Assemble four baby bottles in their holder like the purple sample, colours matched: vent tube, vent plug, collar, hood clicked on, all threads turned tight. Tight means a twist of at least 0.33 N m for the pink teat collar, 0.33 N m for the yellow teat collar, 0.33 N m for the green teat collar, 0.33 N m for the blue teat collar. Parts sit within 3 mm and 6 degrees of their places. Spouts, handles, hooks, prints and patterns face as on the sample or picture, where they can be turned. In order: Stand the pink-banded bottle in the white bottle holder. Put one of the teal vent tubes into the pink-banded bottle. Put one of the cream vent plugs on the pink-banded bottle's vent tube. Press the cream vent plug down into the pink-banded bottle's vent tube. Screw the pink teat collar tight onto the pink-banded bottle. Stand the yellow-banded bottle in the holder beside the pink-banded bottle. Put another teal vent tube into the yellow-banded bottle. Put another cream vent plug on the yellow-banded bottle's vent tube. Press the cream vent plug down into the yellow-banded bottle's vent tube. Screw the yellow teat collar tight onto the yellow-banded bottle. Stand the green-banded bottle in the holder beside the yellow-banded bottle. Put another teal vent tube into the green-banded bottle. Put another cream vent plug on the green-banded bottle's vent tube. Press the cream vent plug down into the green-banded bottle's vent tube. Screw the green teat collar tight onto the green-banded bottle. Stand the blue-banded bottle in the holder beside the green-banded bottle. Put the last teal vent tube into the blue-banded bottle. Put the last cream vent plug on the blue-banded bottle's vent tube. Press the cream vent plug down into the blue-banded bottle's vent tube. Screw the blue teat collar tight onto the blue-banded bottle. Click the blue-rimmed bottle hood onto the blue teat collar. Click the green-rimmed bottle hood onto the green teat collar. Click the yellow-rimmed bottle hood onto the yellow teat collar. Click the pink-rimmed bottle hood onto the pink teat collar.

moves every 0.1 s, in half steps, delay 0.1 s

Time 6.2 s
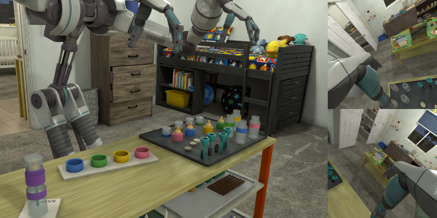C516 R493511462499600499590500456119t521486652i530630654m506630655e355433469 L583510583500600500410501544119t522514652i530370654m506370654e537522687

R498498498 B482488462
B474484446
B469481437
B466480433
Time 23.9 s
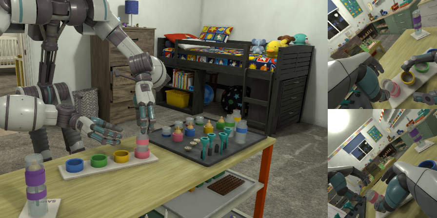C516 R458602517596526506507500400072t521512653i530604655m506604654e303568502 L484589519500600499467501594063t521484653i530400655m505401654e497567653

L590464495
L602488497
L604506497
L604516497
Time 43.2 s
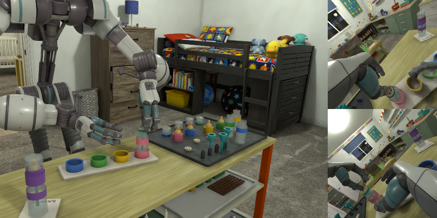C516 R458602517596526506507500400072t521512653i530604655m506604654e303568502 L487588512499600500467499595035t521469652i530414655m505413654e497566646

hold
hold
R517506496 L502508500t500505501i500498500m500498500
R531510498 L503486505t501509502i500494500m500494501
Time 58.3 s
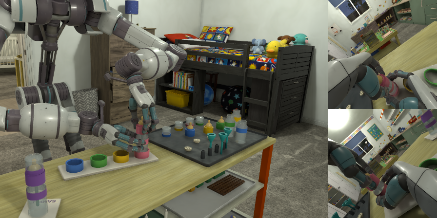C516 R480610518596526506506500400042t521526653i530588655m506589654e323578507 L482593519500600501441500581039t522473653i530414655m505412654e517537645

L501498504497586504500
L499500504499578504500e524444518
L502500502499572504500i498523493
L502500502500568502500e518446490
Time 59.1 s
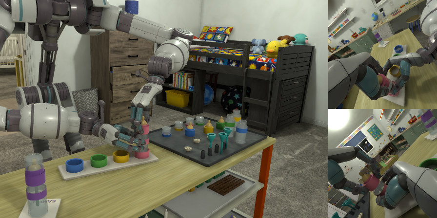C516 R480610518596526506506500400042t521526653i530588655m506589654e323578507 L482593520501600500546500589038t522472653i530415655m506412654e525517650

L502500500502572502500e484538457
L502500502502582502500e478550446
L504500503502590500500
L504500501502598500500
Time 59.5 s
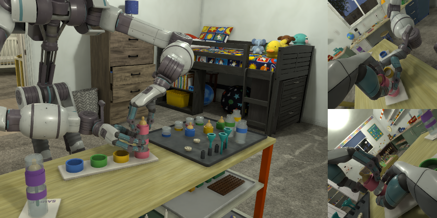C516 R480610518596526506506500400042t521526653i530588655m506589654e323578507 L482593521500600499584500554038t522472653i530415655m506412654e523523642

R498500498500500500500 L504500499502602500500e475494391
L504500499502604500500
R500500500 L504500499502606498500e472468387
L502500498504606499500
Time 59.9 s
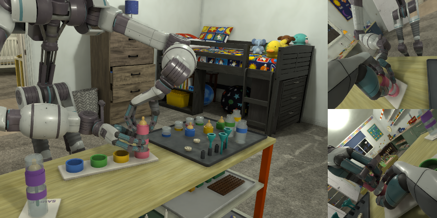C516 R480610518596526506506500400042t521526653i530588655m506589654e323578507 L484593521499600498599500484038t522472653i530415655m506412654e518523622

L503498496503604496500e468464402
L503498496503604496500e470452413
R500500500 L503498496502594498500e477432424
L501498496504574499500e482442443
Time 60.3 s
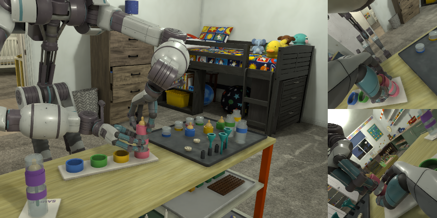C516 R480610518596526506506500400042t521526653i530588655m506589654e323578507 L484593520499600498561499420038t522472653i530415655m506412654e512515603

L500498498502548498500
L500498500
hold
hold
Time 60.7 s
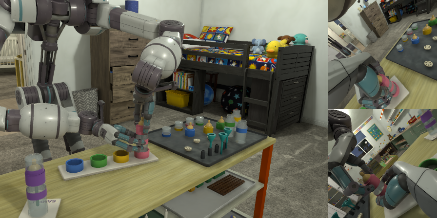C516 R480610518596526506506500400042t522526653i530588655m506589654e323578507 L484593520499600499527500404038t522472653i530415655m506412654e510508595

hold
hold
hold
hold
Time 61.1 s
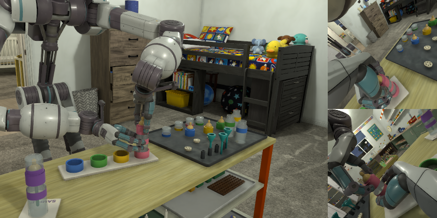C516 R480610518596526506506500400042t522526653i530588655m506589654e323578507 L484593520500600500528500404038t522472653i530415655m506412654e510508595

hold
Lt502481496i500512497m500507498
Lt501500500i500501500m500501500
Lt500501500i500499500m500499500
L500496500500498500500
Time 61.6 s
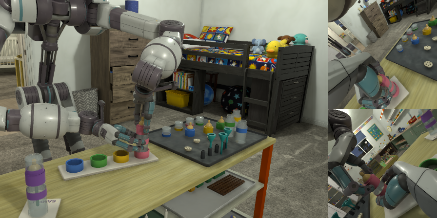C516 R480610518596526506506500400042t522526653i530588655m506589654e323578507 L484593520500600500528500404041t522474653i530414655m505412655e510508595

Lt499500500i500499500m500499500
L500498500500496500500m500499500
L500500502500484500500t500504500i500495500m500495500
L500500502500466500500t500506499i500491499m500492499
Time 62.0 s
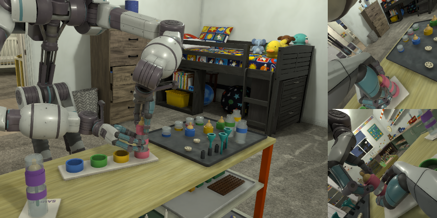C516 R480610518596526506506500400042t521526653i530588655m506589654e323578507 L484592520500600500533500406045t521476653i530411655m505409655e510508596

L500502502500438500500t500505500m500494500e514512530
L497502504500416500500t500502500i500496500m500498500
L497500504500406500500i500500501m500501500e529518565
L497502504500404502500t500499500
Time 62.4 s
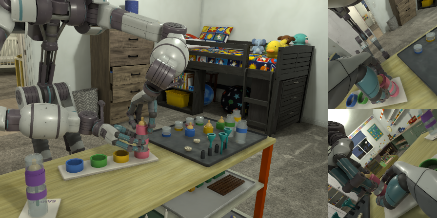C516 R480610518596526506506500400042t521526653i530588655m506589654e323578507 L484593520501600500572499430056t521480653i530404654m505403654e513511602

L498498502498402502500i500501500e536514586
L498500502498402502500
L496500501498404502500e532506598
L496500501498404502500
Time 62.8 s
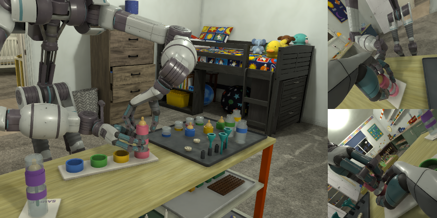C516 R480610518596526506506500400042t521526653i530588655m506589654e323578507 L483593521501600501600499494055t521480653i530405655m505404654e520514619

L496498499498406502500e527494595
L496500499498408502500
L496498499496418501500e518476569
L496496497496430501500e515460551
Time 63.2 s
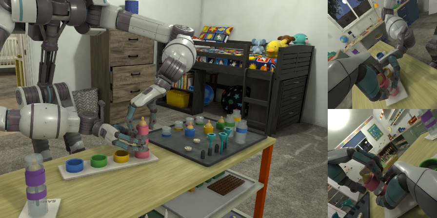C516 R480610518596526506506500400042t521526653i530588655m506589654e323578507 L483593521501600502581498558055t521480653i530405655m505404654e525513637

L498498498496438499500
L496502499498440500500
L496502499498442500500e501518535
L496498497498442500500e492560541
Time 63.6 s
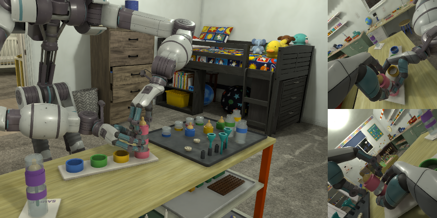C516 R480610518596526506506500400042t521526653i530588655m506589654e323578507 L482593520500600501542499591055t521480653i530405655m505404654e527507647

L498502500498440500500e482586540
L500500498498434498500
L500500498498428498500
L499498494498422498500
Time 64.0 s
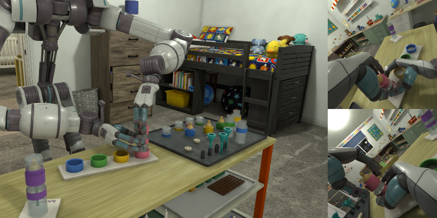C516 R480610518596526506506500400042t521526653i530588655m506589654e323578507 L482593520499600501495499600055t521480653i530405655m505404654e524521652

Rt504536489 L499500494501414496500
L499502494501408496500
L501500496501406496500e469560435
L501500496501414496500
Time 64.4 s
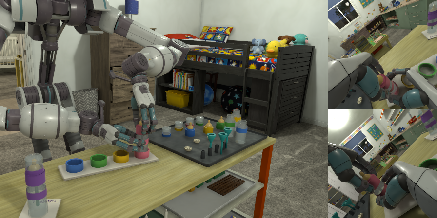C516 R480610518596526506506500400042t522526653i530588655m506589654e323578507 L482593519498600500442499582055t521480653i530405655m505404654e520532647

L501498496501430496500e471538435
L500500498501456496500
hold
L500502502503496496500
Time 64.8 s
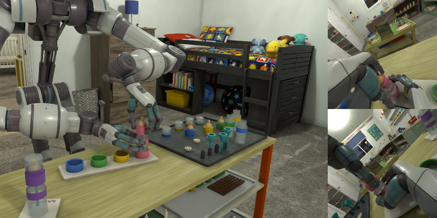C516 R480610518596526506506500400042t522526653i530588655m506589654e323578507 L483593518499600499413500550055t521480653i530405655m505404654e514540636

hold
hold
hold
hold
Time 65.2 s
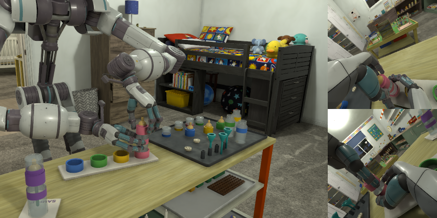C516 R480610518596526506506500400042t522526653i530588655m506589654e323578507 L483593519500600500413500549055t521480653i530405655m505404654e514540635

hold
L500502500
hold
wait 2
L500500500500504500500t500498500i500503500m500502500
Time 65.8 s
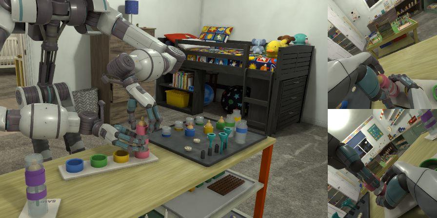C516 R480610518596526506506500400042t522526653i530588655m506589654e323578507 L483593519500600500413500550055t521480653i530405655m505404654e514540635

L500500500500506500500t500495500i500505500m500505500
L500500500500508500500i500505500
L498500500500508502500t500496500i500505500m500505500
L500500500500512502500t500496500i500505500m500505500
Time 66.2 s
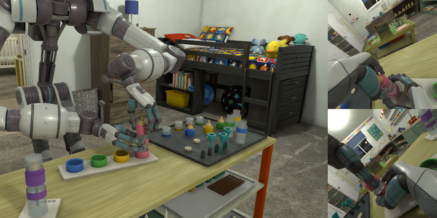C516 R480610518596526506506500400042t522526653i530588655m506589654e323578507 L482593518500600500416500554045t521476653i530410655m505409654e514540636

L500500502500516500500t500502500i500505500
L500500502500528500500t500502500i500505500m500499500
L500500502500542500500t500487498i500508498m501503499e519472537
L500500502500566502500t502472494i499515496m501507498
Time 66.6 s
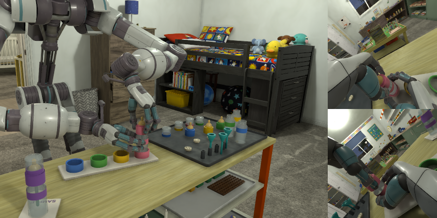C516 R480610518596526506506500400042t522526653i530588655m506589654e323578507 L482593519500600501425500567044t522477653i530414655m505411654e516538639

L497500504500582502500t503463489i499523492m501512496e531448561
L499500506498582502500
L499498504497574504500t503465489i500525492m500513496
L500498502499566504500e519452525
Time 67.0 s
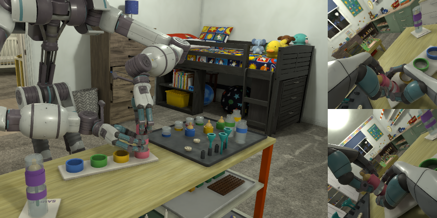C516 R480610518596526506506500400042t522526653i530588655m506589654e323578507 L482593519501600501478500598039t522472653i530414654m506413654e522527651

L502500502500562502500
L502500502500562502500
L502500502499562504500
L502498502499562504500
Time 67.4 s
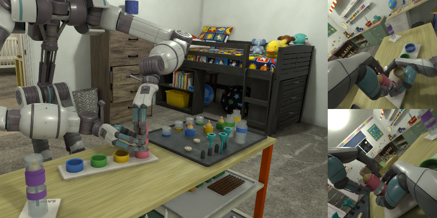C516 R480610518596526506506500400042t522526653i530588655m506589654e323578507 L482593520501600500518499598038t522472653i531414654m505413654e524519652

L502498502500562502500
L502500502500562502500
L502500502502562502500
L502500502502562502500e496506461
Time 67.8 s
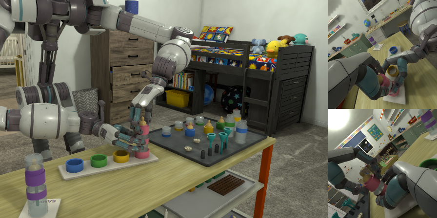C516 R480610518596526506506500400042t522526653i530588655m506589654e323578507 L482593521500600500564500577038t522472653i531414654m505413654e525516646

L502498500500562500500
L502498500500562500500
L502498500502562500500
L504500501502560500500e486504441
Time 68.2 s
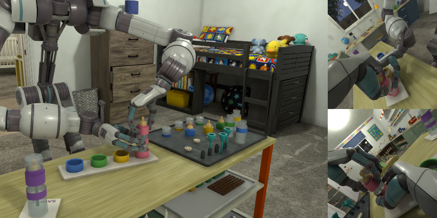C516 R480610518596526506506500400042t522526653i530588655m506589654e323578507 L483593521500600499591500541038t522472653i531414654m505413654e523518637

L502500500502560500500
L502500500502562500500
L502500500502562498500e483494435
L502498500500562498500
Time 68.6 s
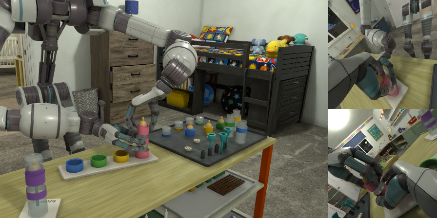C516 R480610518596526506506500400042t522526653i530588655m506589654e323578507 L483593521499600499600501497038t522472653i531414654m505413654e520519624

L504498501500562498500
L504500501502562498500e481488437
L502500498502562498500
L502500498502562498500t499465489
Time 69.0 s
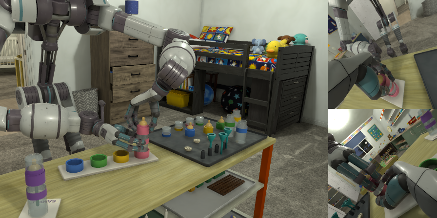C516 R480610518596526505506500400042t522525653i530587655m506588654e323578507 L484593521499600499591500459038t526472653i530414654m505414654e517517615

L502498500502558498500e479484448
L504498501502546498500t494465489m502509497
R500500500500500500500 L500500500500492500500
Rt501538488i500478494m501491498 Lt491466489
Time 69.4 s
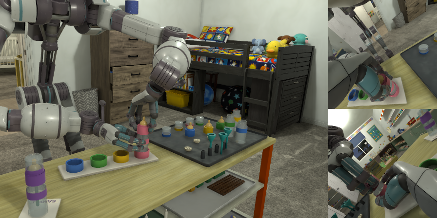C516 R480610517597526504504499400042t523524654i529586654m506587653e323579508 L484593520499600500577500436037t529472653i531414654m505415654e514516606

hold
hold
R500500500
Rt500529492i499483495m500493498 Lt496474493i499519495m501509497
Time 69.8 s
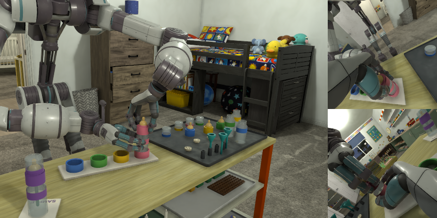C516 R480610518596526503504499400042t523524654i530587654m507587654e323579508 L484593520499600499580500440037t527472653i531414654m505414654e514516608

Rt500510499i500494499m500497500 Lt498491498i499507498m501503499
Rt500499500i501500500m500501500 L500500502500500500500t500501500i500499500m500499500
Ri500501500
Ri500501500m500501500 L500500500500500500500t499500500m500499500
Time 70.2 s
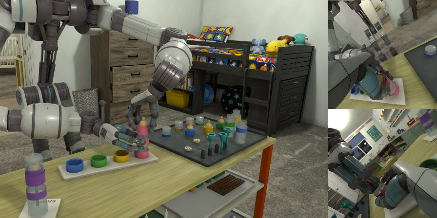C516 R480610518596526504504499400046t522522654i530588655m507589654e323579508 L484593521499600499580500441041t528474653i531412655m505413654e514516608

R500500500t500500499i500501500m500501500 Lt499500500i500499500m500499500
Rt500498500i500502500m500503500 L500498500t499502500i500497500m500497500
Rt500494500i500507500m500507500 L500482500t497506500i500493500m500493500
R498498500t499493500i500510500m500510500 L500460500502498498500t495510500i499491500m501488500
